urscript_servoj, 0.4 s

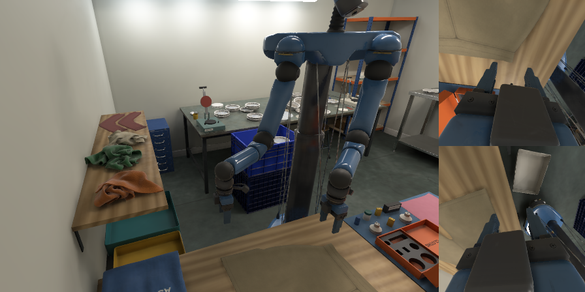R joints 34 30 65 0 -95 38, 521 -516 957, 0 0 -100, -95 -31 0, 62. L joints -33 35 55 0 -90 -36, 549 -84 948, 0 0 -100, -93 -37 0, 61. Torso joints 818. Base. Camera 1322 -482 1676, -90 -6 -44, -5 100 -2
servoj([0.5961, 0.5273, 1.1371, -0.0027, -1.6663, 0.6600]) # right
rq_move(88) # right
servoj([-0.5675, 0.6108, 0.9651, 0.0004, -1.5738, -0.6197]) # left
rq_move(90) # left
set_torso([0.818])
set_base([0.000, 0.000, 0.0000])

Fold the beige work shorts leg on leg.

servoj([0.5977, 0.5257, 1.1404, -0.0020, -1.6676, 0.6584]) # right
servoj([-0.6048, 0.5961, 0.9908, -0.0015, -1.5842, -0.6383]) # left
set_base([0.008, -0.014, 0.0507])
